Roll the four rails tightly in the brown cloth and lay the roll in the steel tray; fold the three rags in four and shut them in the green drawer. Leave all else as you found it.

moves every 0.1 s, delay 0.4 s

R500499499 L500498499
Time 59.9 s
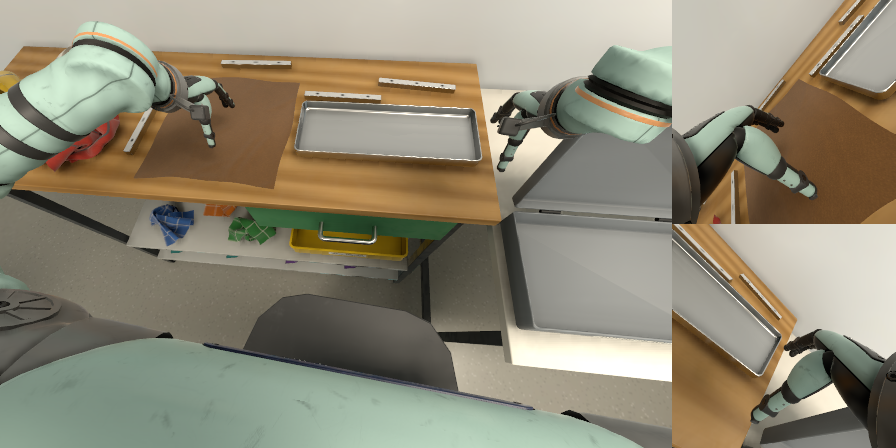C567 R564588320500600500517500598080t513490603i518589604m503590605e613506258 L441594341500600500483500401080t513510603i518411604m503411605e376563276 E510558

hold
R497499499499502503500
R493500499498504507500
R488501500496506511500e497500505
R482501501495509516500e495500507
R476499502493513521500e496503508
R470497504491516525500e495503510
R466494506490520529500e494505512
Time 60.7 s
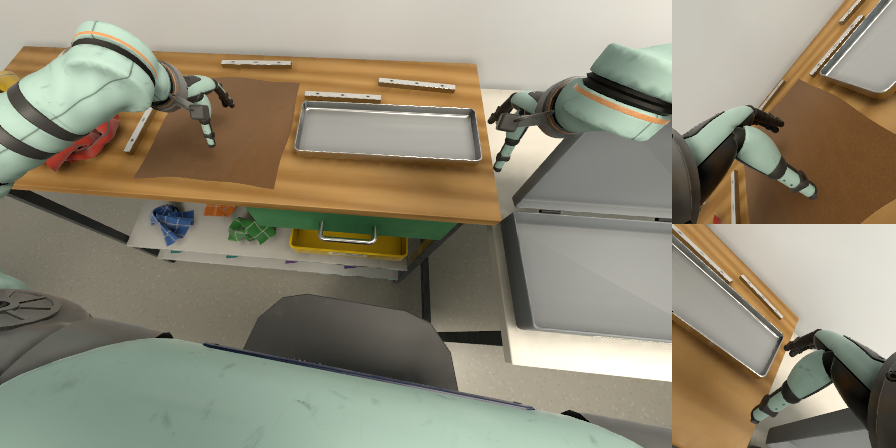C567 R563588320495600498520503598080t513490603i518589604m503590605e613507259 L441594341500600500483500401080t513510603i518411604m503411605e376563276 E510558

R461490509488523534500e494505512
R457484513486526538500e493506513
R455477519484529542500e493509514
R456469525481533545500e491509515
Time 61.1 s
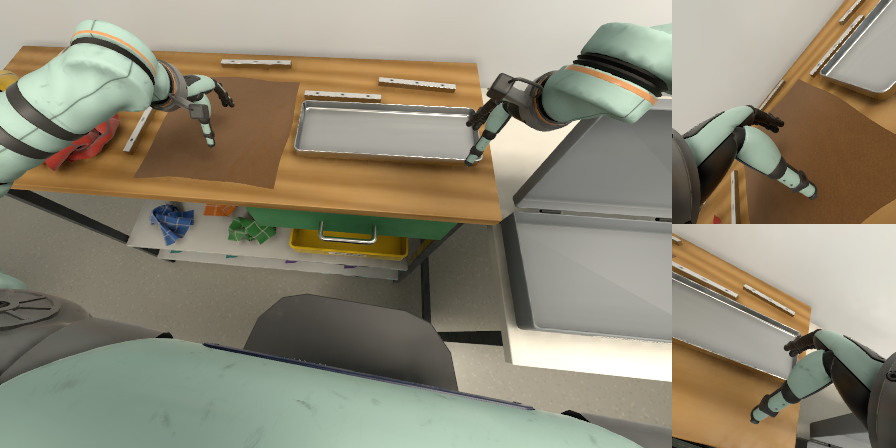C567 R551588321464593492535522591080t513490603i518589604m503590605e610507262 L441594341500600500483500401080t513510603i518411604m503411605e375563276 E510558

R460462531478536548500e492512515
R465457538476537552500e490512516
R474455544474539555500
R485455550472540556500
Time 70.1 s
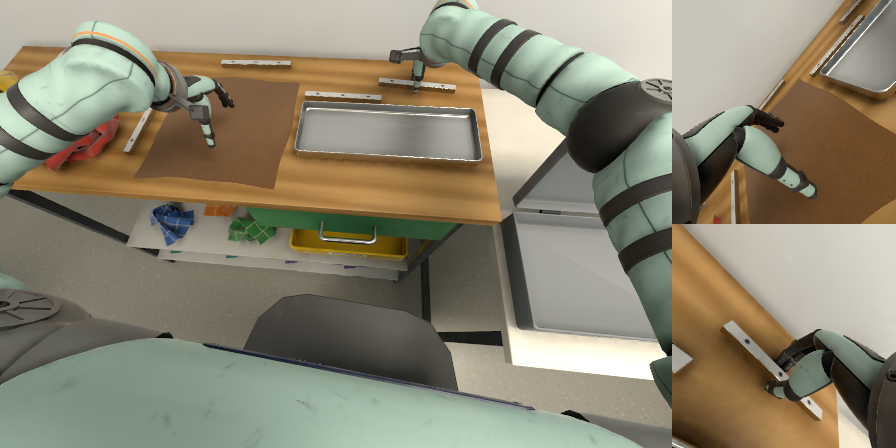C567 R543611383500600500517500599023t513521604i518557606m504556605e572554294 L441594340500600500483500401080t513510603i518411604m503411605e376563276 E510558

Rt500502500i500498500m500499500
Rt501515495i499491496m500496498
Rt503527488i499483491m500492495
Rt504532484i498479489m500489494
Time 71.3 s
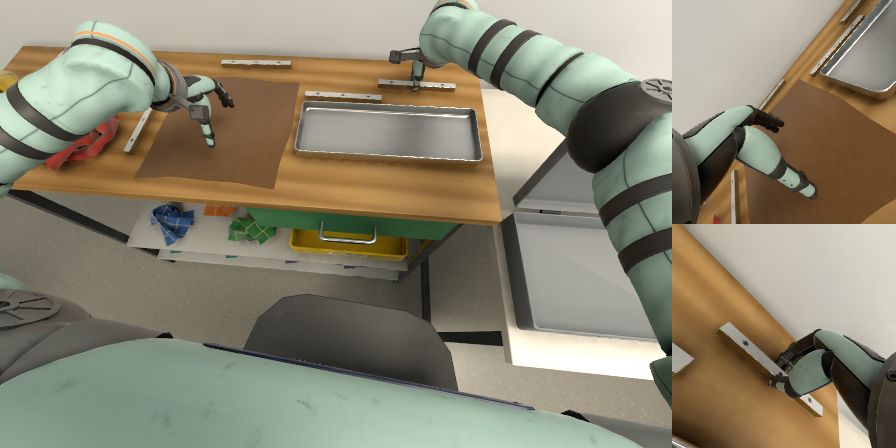C567 R543611383500600500517500599009t513527604i518548605m504550605e572554294 L441594340500600500483500401080t513510603i518411604m503411605e376563275 E510558

R500490497
R500490496
R500490493
R499489490
R499490489
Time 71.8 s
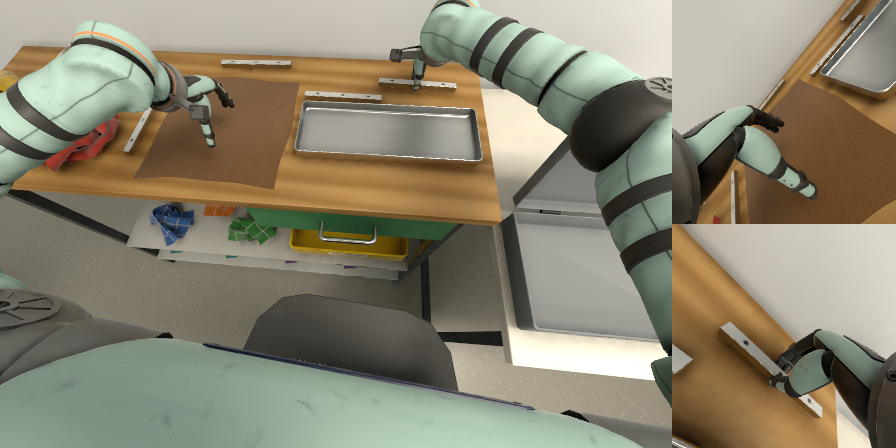C567 R543610383500600500517500599009t513527604i518548605m504549605e573553294 L441594340500600500483500401080t513510603i518411604m503411605e376563275 E510558

R499490490
R499490490
R500490490e507493499
R500493493e503495500
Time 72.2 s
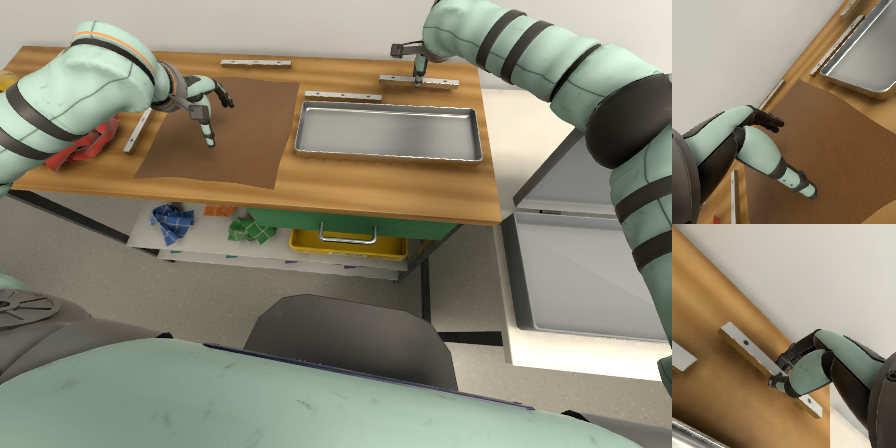C567 R543606380500600500517500599009t513527604i518548605m504549605e577551293 L441594340500600500483500401080t513510603i518411604m503411605e376562275 E510558

Re499499500
hold
hold
E502500
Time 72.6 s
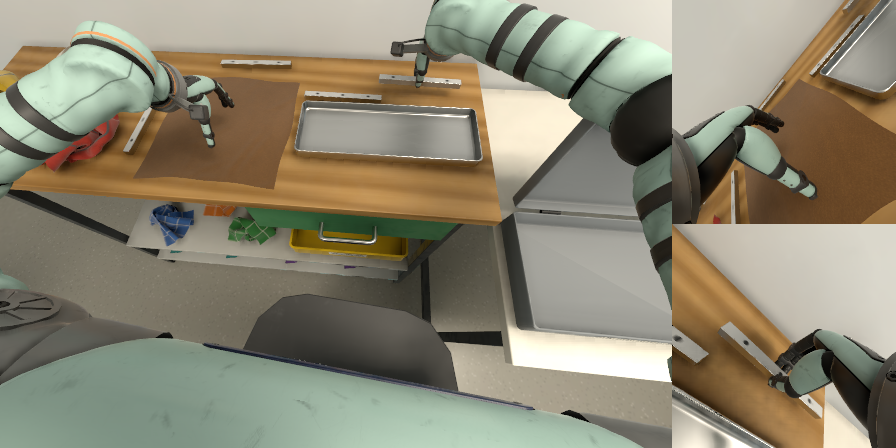C567 R542603377500600500517500599009t513527604i518548605m504549605e581548292 L441594340500600500483500401080t513510603i518411604m503411605e375562275 E510558

E519498
E546494
E571490
E580489
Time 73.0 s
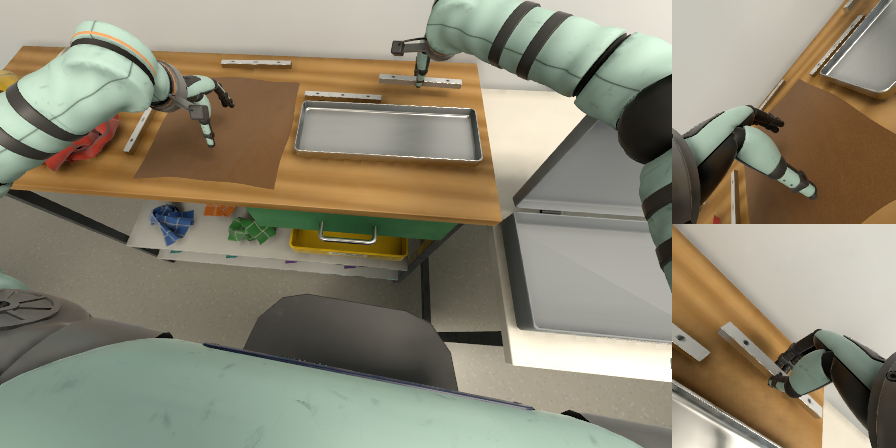C567 R542603377500600500517500599009t513527604i518548605m504549605e581548292 L441594340500600500483500401080t513510603i518411604m503411605e376562275 E510558

R500498498 E567491
hold
hold
hold
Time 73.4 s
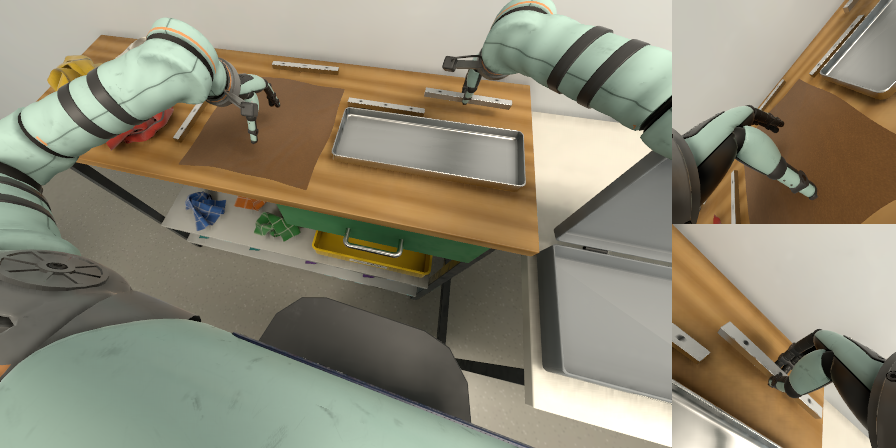C565 R571604364500600500536500593009t513527604i518548605m504549605e591549274 L464595349500600500464500407080t513510603i518411604m503411605e387563298 E521556

Rt506531484
hold
hold
hold
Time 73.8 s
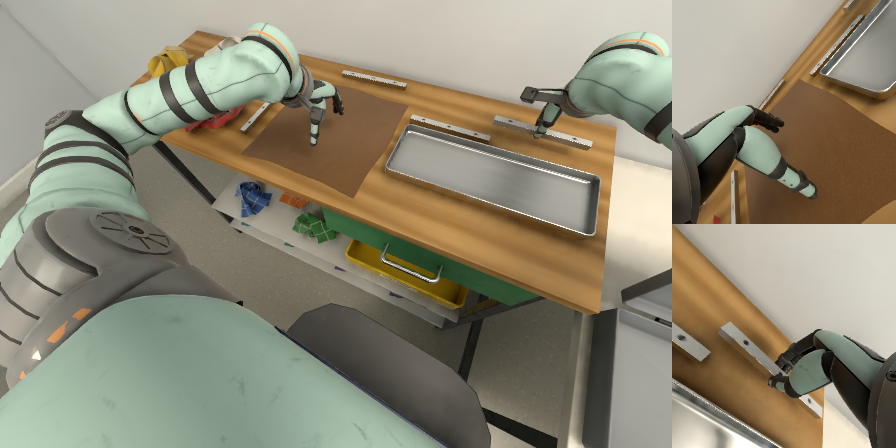C562 R594604349500600500552500585009t513527604i518548605m504549605e598550256 L486595353500600500447500415080t513510603i518411604m503411605e402564317 E532555

B500503500
B500513500
L499499499 B500528500
B500541499
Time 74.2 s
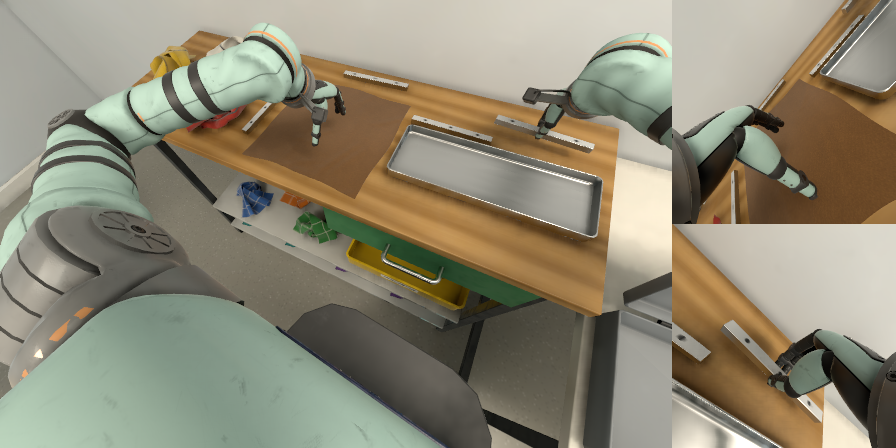C562 R594604348500600500553500585009t514528604i518549605m504549605e598550255 L487595353500600500447500415080t513510603i518411604m503411605e402564317 E532555

B500550499
B500556500
B500556500
B500551499
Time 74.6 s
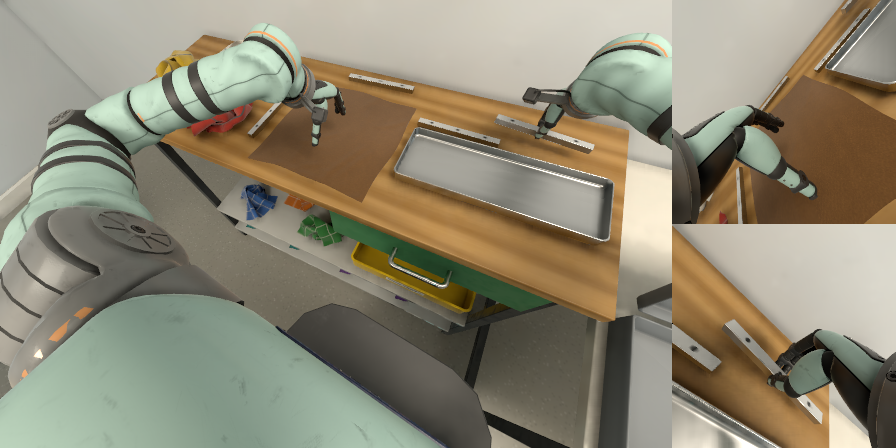C562 R593605349499600500553500585009t515528604i518549605m504549605e598550256 L486595353499600500447500415080t513510603i518411604m503411605e401564317 E532555

B500542499
B500529500
B500514500
hold
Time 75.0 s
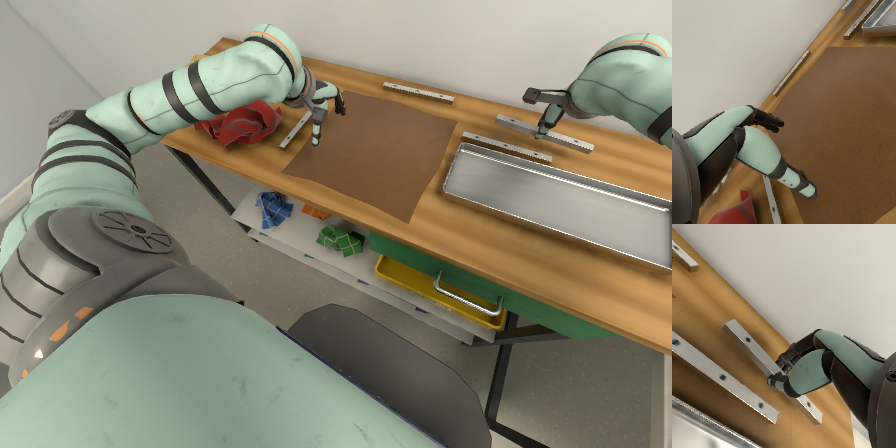C562 R595604348500600499553500585009t515528604i518549605m504549605e602550253 L487596352500600499447500415080t513510603i518411604m503411605e405564315 E532555

Rt502531484i498478488
hold
hold
hold
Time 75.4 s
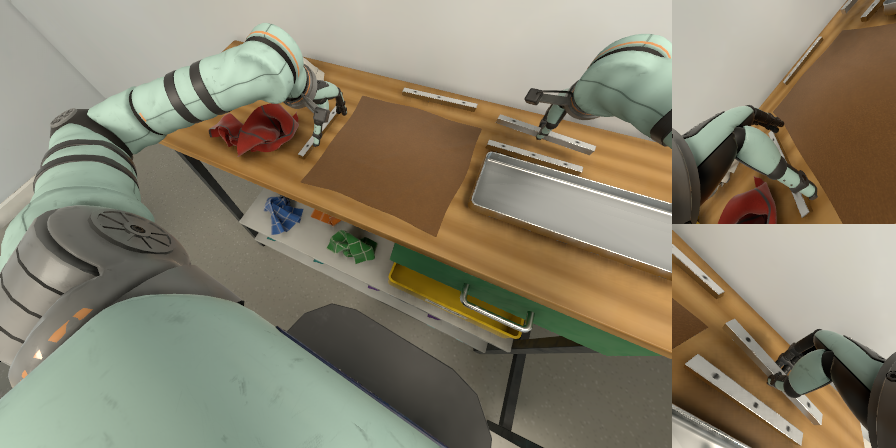C562 R595604347500600499553500585009t515528604i518549605m504549605e601550254 L488596352500600500447500415080t513510603i518411604m503411605e404564316 E532555

hold
hold
hold
hold
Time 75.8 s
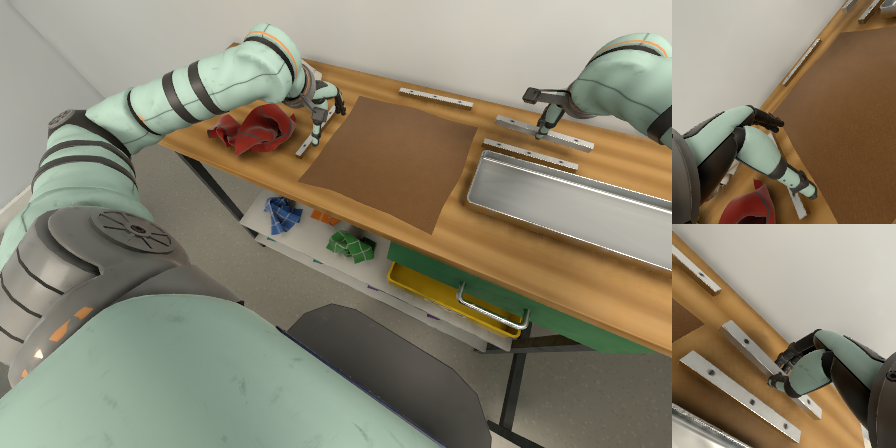C562 R594604348500600500553500585009t513527604i519548605m504549605e598550255 L487596353500600500447500415080t513510603i518411604m503411605e402564317 E532555

E499500
E486500
E459500
E431500
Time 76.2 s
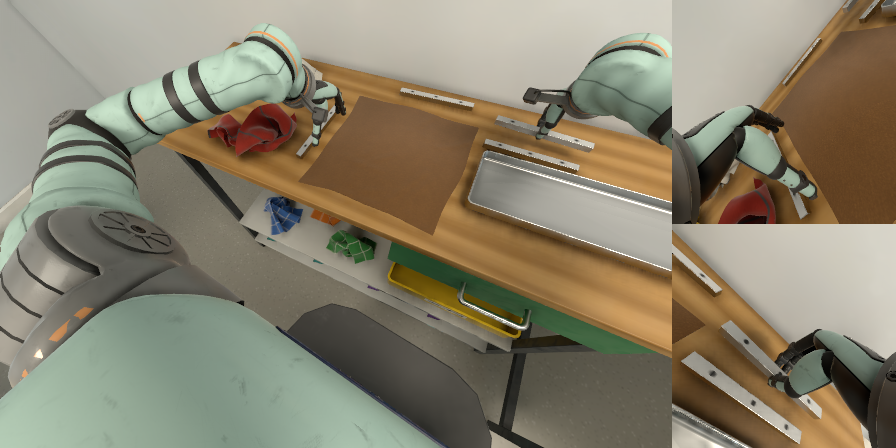C562 R594604348500600500553500585009t513527604i519548605m505549605e598550255 L487595353500600500447500415080t513510603i518411604m503411605e402564317 E532555

E415500
E422500
E448500
hold
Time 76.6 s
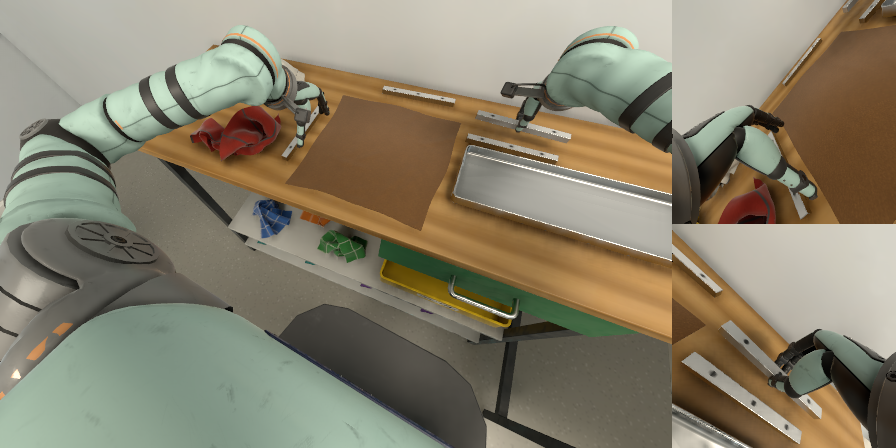C563 R582604357500600500544500590009t513527604i519548605m505549605e595550265 L475595351500600500455500411080t513510603i518411604m503411605e394564307 E527555

hold
hold
hold
hold
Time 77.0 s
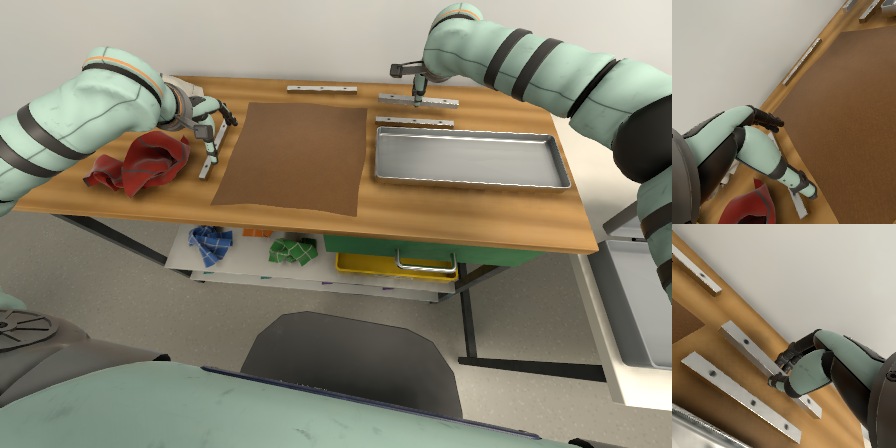C564 R540604376500600500516500599009t513527604i519548605m505549605e580549292 L439595339500600500484500401080t513510603i518411604m503411605e375563273 E509555

hold
R501501498t505531484i497479489
R501504498500499500500
R500506498
R500506498
R501506497501499500500
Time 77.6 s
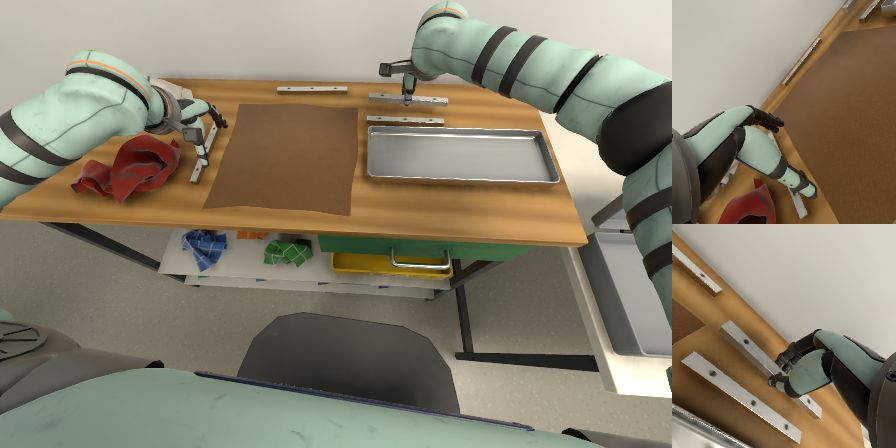C564 R537604377500600500514500599009t513527604i519548605m505549605e579549294 L437595337500600500486500401080t513510603i518411604m503411605e374563271 E508555

R501505497
R501503498
R501502499
R501501499
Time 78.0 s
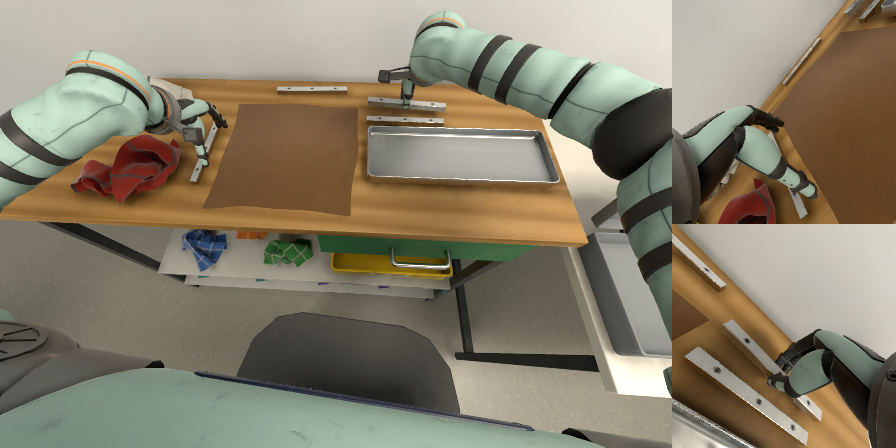C564 R537607377500600500513500599009t514527604i519549605m504549605e578551293 L437595337500600500486500401080t513510603i518411604m503411605e374563271 E508555

R501501498
R501501498
R501502498t503524490i498483492m500491496
Rt501509498i499494498m500497499
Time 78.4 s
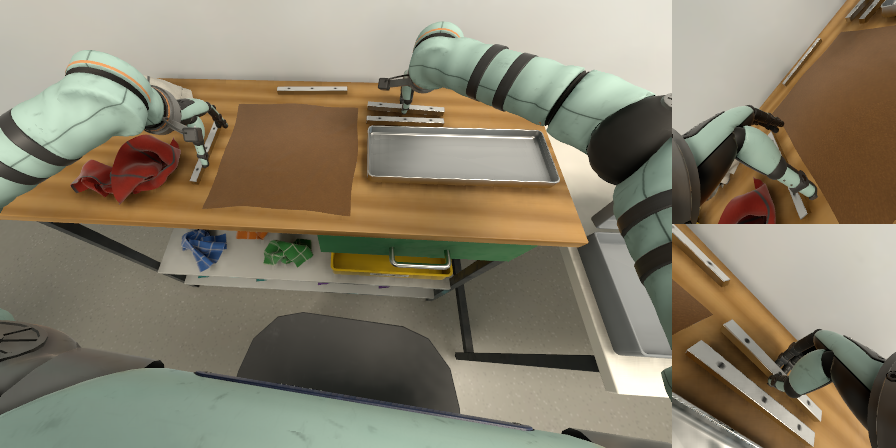C564 R537610377500600500512500599009t514527604i519549605m504549605e578553293 L437595337500600500486500401080t513510603i518411604m503411605e374563271 E508555

Rt500499500i500501500m500501500
Rt500499500i500501500m500501500
Rt500499500i500502500m500502500
Rt500499500i500502500m500502500
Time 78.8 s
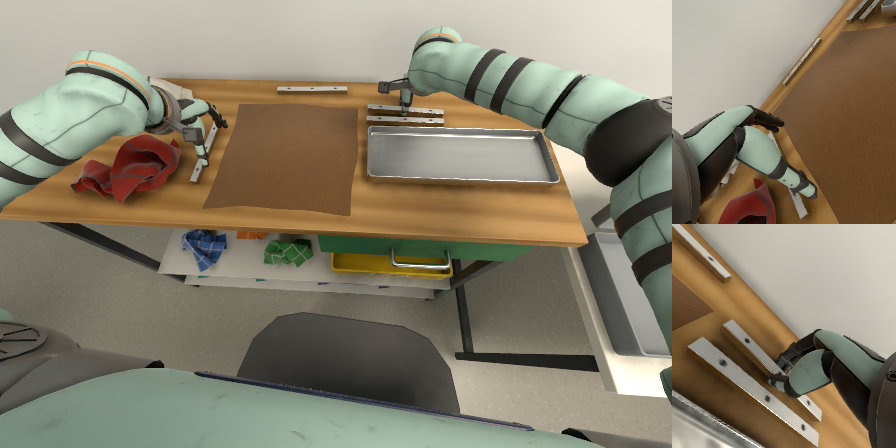C564 R538612377500600500512500599009t514527604i519549605m505549605e578554293 L437595337500600500486500401080t513510603i518411604m503411605e374563271 E508555

Rt500497500i500503500m500504500
Rt500497499
Ri500502500
Rt499500500
hold
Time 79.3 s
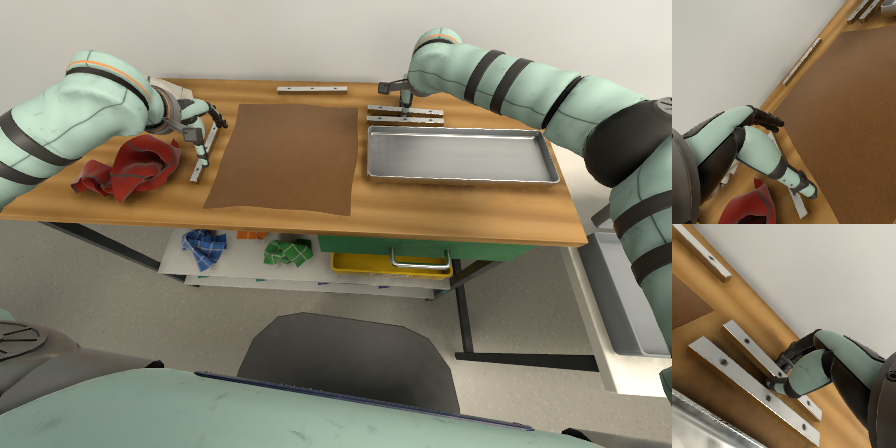C564 R538612377500600500512500599014t514524605i519551605m505551605e578554293 L437595338500600500486500401080t513510603i518411604m503411605e374564271 E508555

Ri500501500
hold
hold
hold
hold
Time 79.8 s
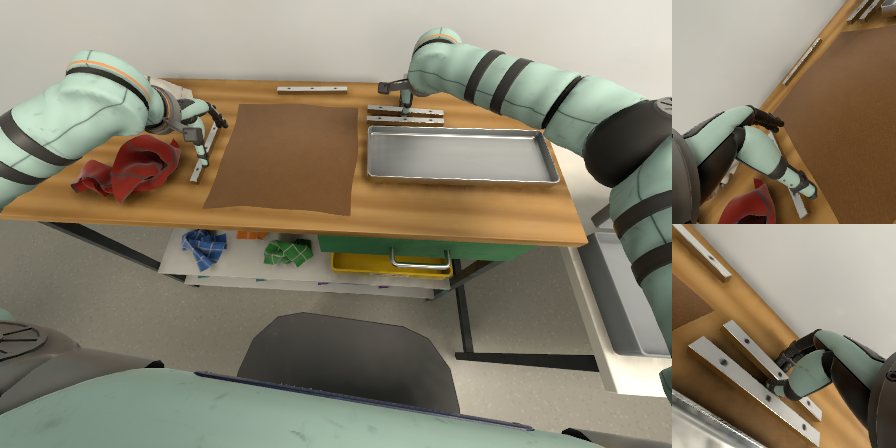C564 R538612377500600500512500599019t513523604i519555605m505555605e578554293 L437595338500600500486500401080t513510603i518411604m503411605e374564271 E508555

R500495499
R500492499m499501500
R501492498i499501500
R501492498
R501491499
R501491499t500498500i500503500m500503500
R501494497t500497500
